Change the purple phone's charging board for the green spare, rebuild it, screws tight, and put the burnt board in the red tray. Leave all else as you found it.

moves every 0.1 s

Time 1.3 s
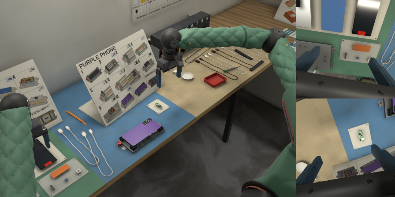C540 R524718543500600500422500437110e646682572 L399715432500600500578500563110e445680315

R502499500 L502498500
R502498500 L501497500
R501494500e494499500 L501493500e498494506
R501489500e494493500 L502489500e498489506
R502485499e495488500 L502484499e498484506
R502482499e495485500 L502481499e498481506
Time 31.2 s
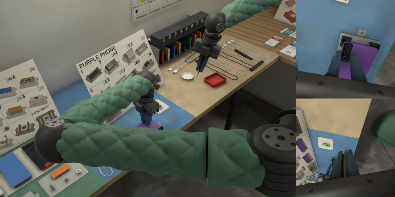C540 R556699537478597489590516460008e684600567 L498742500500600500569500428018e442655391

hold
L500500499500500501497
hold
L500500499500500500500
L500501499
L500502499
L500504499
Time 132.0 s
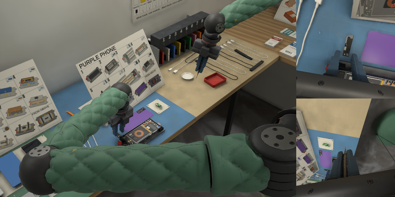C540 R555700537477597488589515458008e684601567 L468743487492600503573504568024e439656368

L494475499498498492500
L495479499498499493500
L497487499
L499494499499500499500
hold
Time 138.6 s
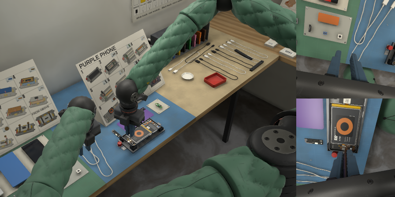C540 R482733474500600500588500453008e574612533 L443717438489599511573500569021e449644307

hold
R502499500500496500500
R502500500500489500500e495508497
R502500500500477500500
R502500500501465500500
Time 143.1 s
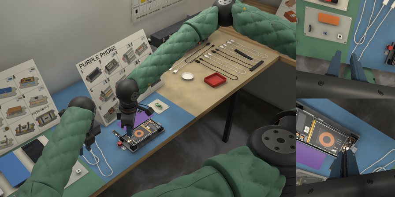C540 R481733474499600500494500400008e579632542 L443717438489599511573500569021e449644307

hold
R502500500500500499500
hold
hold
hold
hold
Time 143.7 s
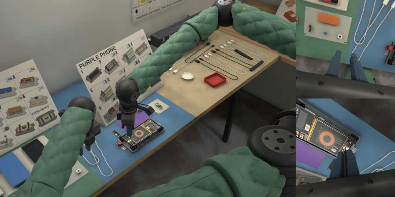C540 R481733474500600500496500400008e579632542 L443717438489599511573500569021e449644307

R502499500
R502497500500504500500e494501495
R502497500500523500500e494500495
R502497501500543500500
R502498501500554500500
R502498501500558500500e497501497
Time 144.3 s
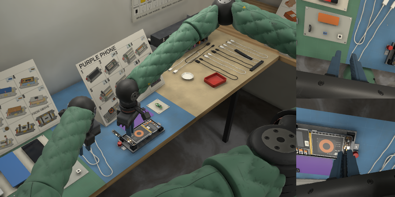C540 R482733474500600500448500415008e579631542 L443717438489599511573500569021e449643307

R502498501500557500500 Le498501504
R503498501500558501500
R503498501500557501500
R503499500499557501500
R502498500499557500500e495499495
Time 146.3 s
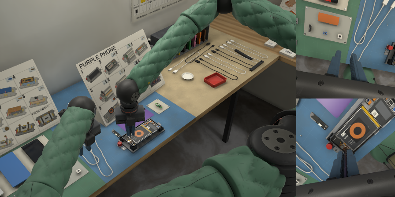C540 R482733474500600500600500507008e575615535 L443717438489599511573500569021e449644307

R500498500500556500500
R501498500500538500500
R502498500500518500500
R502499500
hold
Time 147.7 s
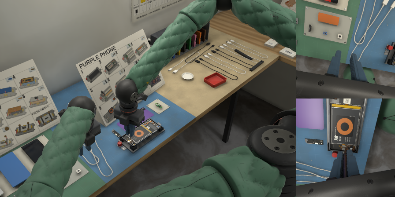C540 R482733474500600500588500453008e573611533 L443717438489599511573500569021e449644307

R502500499
hold
hold
R502500500500498500500
R502500500500492500500
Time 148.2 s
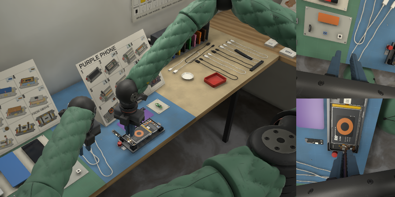C540 R482733474500600500589500455008e573611532 L443717438489599511573500569021e449644307

R502501500500483500500
R502501500500468500500
R503501500500457500500
R501499500500502500500
R501499500
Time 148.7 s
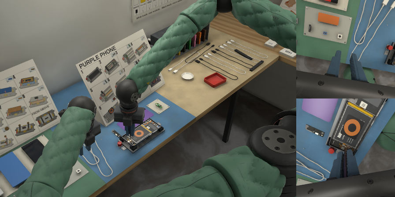C540 R482733474500600500597500476008e574614534 L443717438489599511573500569021e449644307

hold
hold
hold
hold
hold
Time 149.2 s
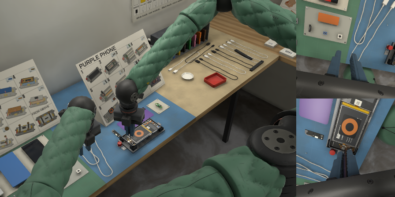C540 R482733474500600500597500474008e574613534 L443717438489599511573500569021e449644307

hold
hold
R502499500500498500500
R502499500499495501500
R503499500499489501500
R503500500500482500500
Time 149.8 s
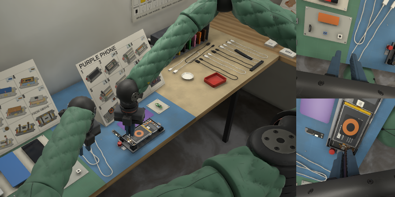C540 R482733474499600500598501481008e575614535 L443717438489599511573500569021e449644307

R502500499500473500500
R502500499500466500500
R502500500500462500500e498513501
R502499500500461500500
R502499500500461500500
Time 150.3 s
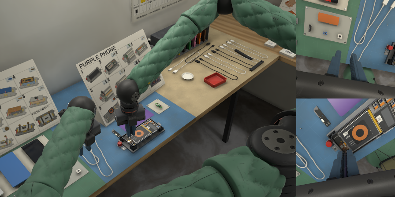C540 R482733474500600500592500539008e575617536 L443717438489599511573500569021e449644307

R502499501500463501500
R502499500500477501500
R502499500
R502499500501498500500
hold
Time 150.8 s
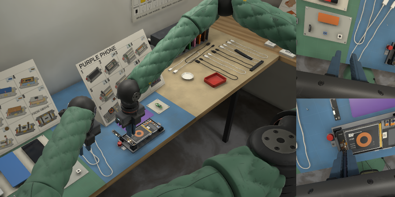C540 R483733474500600500573500569008e576619538 L443717438489599511573500569021e449644307

R501499500500500500500
hold
R501499500500498500500
R502500500500491500500
R502500500500480500500
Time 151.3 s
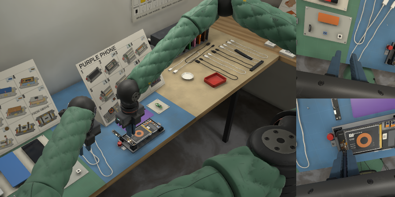C540 R483733474500600500569500572008e576620538 L443717438489599511573500569021e449644307

R502500501500463500500
R502500501500449500500e498514501
R502500501500442501500
R502500501500442501500
R501500501500442500500
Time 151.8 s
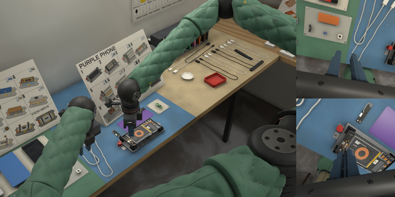C540 R483733474500600500491500600008e578623540 L443717438489599511573500569021e449643307

R501500501500441500500e497512499
R501500501500441500500
R501500500500440501500
R500500500501442500500
R500501500500442500500
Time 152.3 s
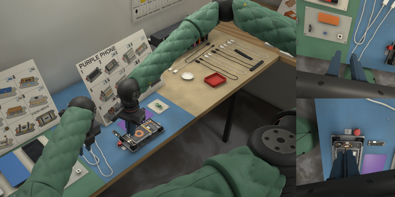C540 R483733475500600500414500552008e579627541 L443717438489599511573500569021e449644307

R500501500500441500500e496513498
R500500500500442501500
R500501499500442500500
R500501499500442500500
R501501499500441500500e497510498
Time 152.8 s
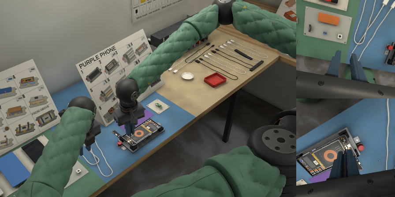C540 R482733475500600500418500443008e579630542 L443717438489599511573500569021e449644307

R501501499500442500500
R501501498500442500500
R502501498500441500500e497510498
R502501498500441500500
R502501499500448500500
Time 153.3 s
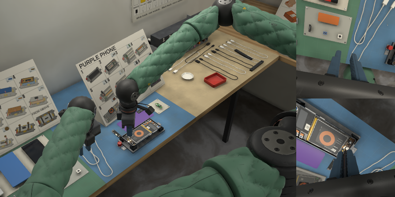C540 R481733474500600500508500400008e579632542 L443717438489599511573500569021e449644307

R502501499500470500500
R502501500500488500500
hold
hold
hold
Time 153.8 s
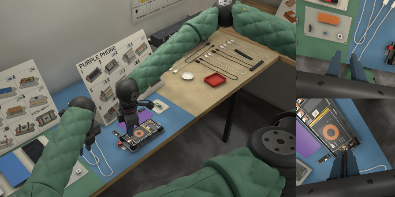C540 R481733474500600500535500406008e579633542 L443717438489599511573500569021e449644307

hold
hold
hold
hold
R502500500500498500500
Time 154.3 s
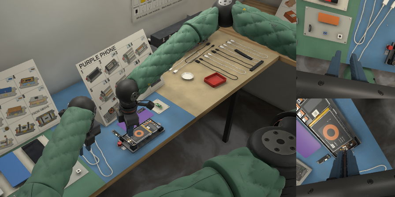C540 R481733474500600500535500406008e579633542 L443717438489599511573500569021e449644307

R502499500500496500500
R502499500500495500500
R502498500501496500500
hold
R502497500500499500500
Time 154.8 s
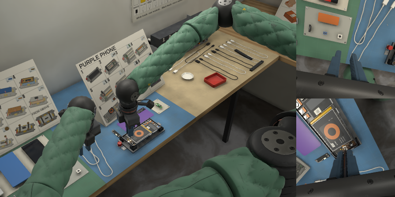C540 R482733474500600500540500409008e580633542 L443717438489599511573500569021e450644307

R502496500
R502495500
R501495499
R501494499
hold
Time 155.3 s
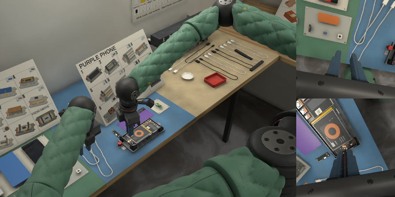C540 R482731474500600499541500409008e580632542 L443717438489599511573500569021e450644307

hold
hold
R502487500
R502476501e497489497
R504470503
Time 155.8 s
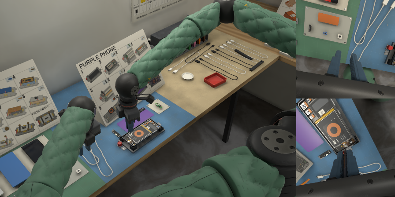C540 R482725474500600500541500409008e581629543 L443717438489599511573500569021e450644307

R508470506 L503499501
R515466515 L511504508499500499500
R522461524 L520508518498500499500
R526459530 L528513527497500498500
R528460530 L533515531497500497500
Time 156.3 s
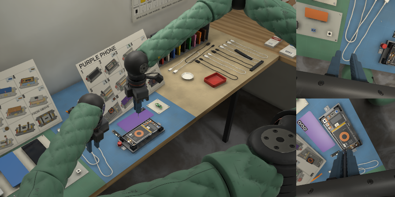C540 R491707485499600499541500409008e593618550 L451722446491599508573501569021e446645315

R528461530e531480515 L534516532497500497500
R529461530500501499500 L535516531497500497500e487511549
R531463531501507500500 L535517531497500497500e488510551
R534468533500515500500 L535516532498500497500e490509552
R535478534500526500500 L535517533498500497500
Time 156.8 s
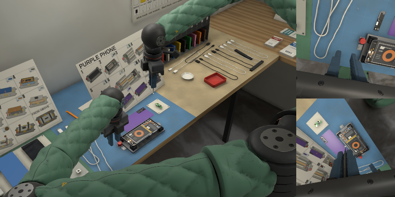C540 R506690501499600500528500404008e613607559 L469731462497600503573500569021e440650338

R535485534500534499500 L533515532497500498500
R535492532500538499500e535493511 L528513526497500498500
R533494531500538500500e535494510 L520509518
R534494530500539500500e536495509 L512504509500500499500
R534494530500539500500e535497508
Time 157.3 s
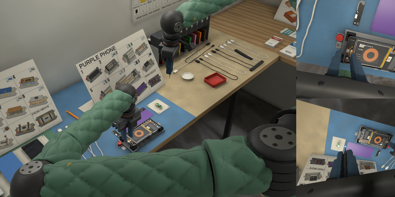C540 R523686517499600500461500408008e635601565 L479736472499600500573501569021e439654356

R535495530500539500500e536497507
R535495532499540500500e536498506
R534496531499538500500e536499505
R534495532500539500500e536500504 L501499501
R534495531500539499500e533499502
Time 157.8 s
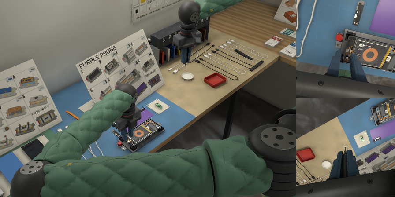C540 R541685534499600500411499455008e657598567 L479736473499600500573500569021e439654356

R534495531500539499500e534501502
R534495531500539500500e534501501
R534495531500538500500e534502500
R534495531500538500500e532500498
R534495532500539500500
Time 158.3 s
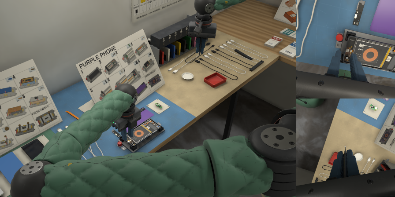C540 R558683550499600500403500524008e679597567 L479736472499600500573500569021e439654356

R533495531500539500500
R533495530500539500500e529504497
R534496530500538499500e527502496
R534495531500539499500e527504496 L501499499
R533495530500538500500e526506496
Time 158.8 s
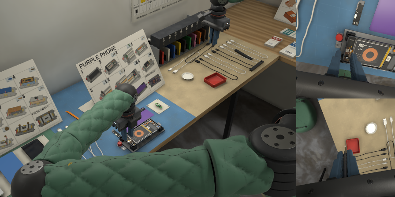C540 R575681566500600499441500581008e698598564 L479736472499600500573500569021e439654356

R533495530500539500500e525505495
R534495530500539500500e525512496
R534495531500539499500e525521498
R534495532500539499500e523520498
R533495530500538500500e519512496
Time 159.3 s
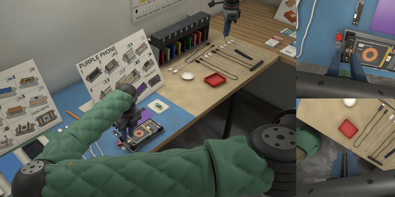C540 R592679583500600499507501600008e715605561 L479736473499600500573500569021e439655356

R533495530501539500500e519506494
R532495529501538499500e517513496
R532494529500538499500e514518498
R533496530500538500500e514515497
R533495530500539500500e512509496
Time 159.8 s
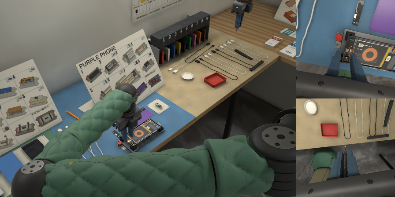C540 R609678599499600500569501572008e728613557 L479736473499600500573501569021e439654356

R531495528500537500500e509505496
R527495525500533499500
R520495518501525499500
R510497509501513499500
R503498501
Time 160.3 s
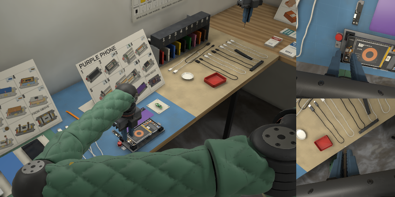C540 R620676609500600500593500536008e734615554 L479736473499600500573501569021e439655356

hold
R500498498500500500500
hold
hold
R500498498 L499499498
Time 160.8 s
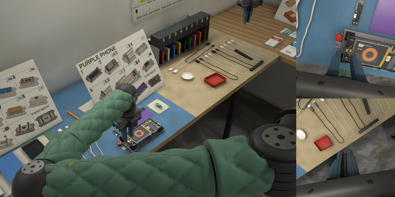C540 R620676609500600500593500536008e735615554 L479736473499600500573501569021e439655356

R499497497
hold
hold
hold
L499509498
L498518497500500499500
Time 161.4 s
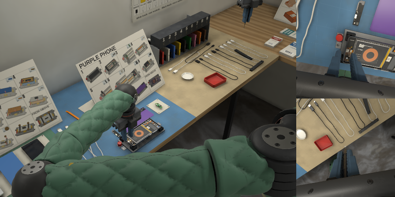C540 R619676608500600500593500536008e734615554 L479738472499600500573501569021e439655355

L498518497
L499512499
L503505502
L506500504
L508500506
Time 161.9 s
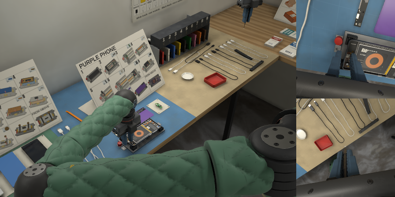C540 R619676608500600500593500536008e734615554 L479743472500600500573500569020e439658356

L509500506
L508498506
L508497505501500499500
L507495505
L507494505
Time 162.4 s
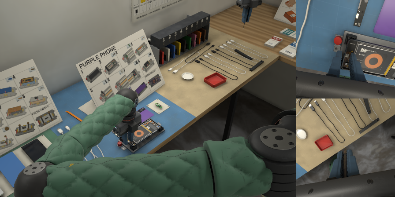C540 R619676608500600500593500536008e734615554 L479743473499600498572502569018e439658358

L507492505
L508490506
L507492505e500498507
L506495505502500498503
L505499503
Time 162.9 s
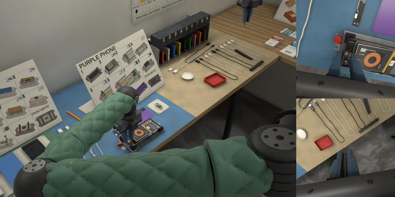C540 R619676608500600500593500536008e734615554 L480740473499600498572502569019e439656359

L504502502
L502504501
L502503500
L500502498
L498500497
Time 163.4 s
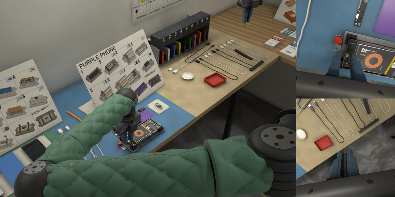C540 R619676608500600500593500536008e735615554 L479743473499600499572501569020e439657357

hold
L500499498
L500499498
hold
hold
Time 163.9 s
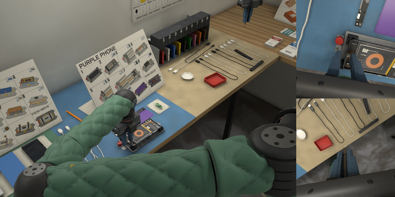C540 R619676608500600500593500536008e735615554 L479743472500600499572500569021e439657356

hold
hold
L502494500500500500540
L504489502500500500540
L507491508501500500540
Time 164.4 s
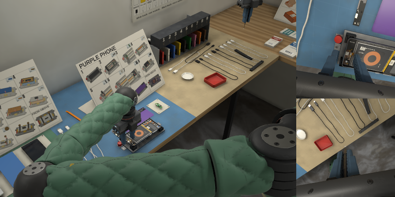C540 R619676608500600500593500536008e734615554 L480740473500600500572500569046e439657356

L511497512501500500540
L514500514500500500539
L514499515e500502526
L514498515e500501525
L514499514e501504524
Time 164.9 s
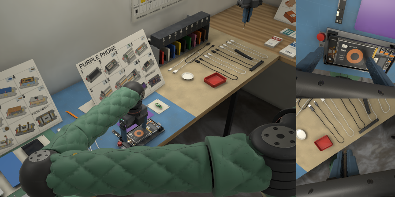C540 R619676608500600500593500536008e734615554 L487740481500600500572500569096e439657366

L512500511e501505520
L508501508501500499500
L505503504
L502505501
L500505499
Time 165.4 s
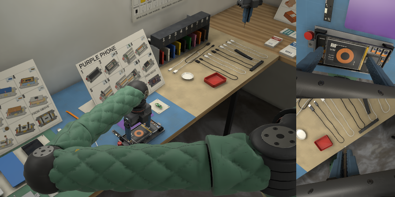C540 R619676608500600500593500536008e734615554 L490742485501600500572499569096e439659371

L499504499
L500502498
L500500498
hold
L500500499500500500497
hold
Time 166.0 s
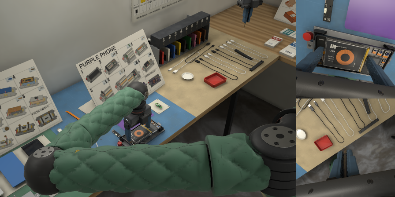C540 R619676608500600500593500536008e735615554 L490743485501600501572499569096e439660371

L500500499500500501497
L500500498500500501497
hold
L500500498499500500497
hold
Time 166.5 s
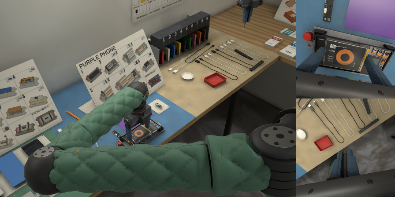C540 R619676608500600500593500536008e734615554 L490743485501600501572499569089e440660371

L500500499500500500497
L500500498500500500497
L500500498500500500497
L500500499500500500497
L500500499500500500497
L500500499499500500497
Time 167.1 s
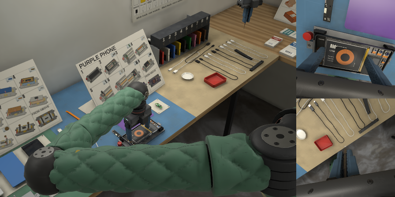C540 R619676608500600500593500536008e734615554 L490743485501600501572499569089e440660371

L500500498499500500497
L500500498500500500497
L500499498500500500497
L499496498
L500492499499500501500
L501488500
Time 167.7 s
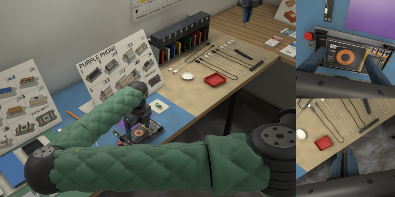C540 R619676608500600500593500536008e734615554 L490742485501600500572500569089e439660371

L505486502
L513490508
L521495515e503501529
L526499519e505504536
L527499520e506505536
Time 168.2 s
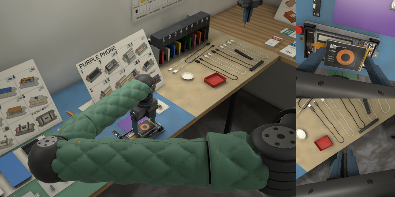C540 R619676608500600500593500536008e734615554 L497738490500600499572500569089e440659380

L528499519e507508535
L527498518e507506533
L527498518e508506534
L527498519e509507534
L528499519e511507536
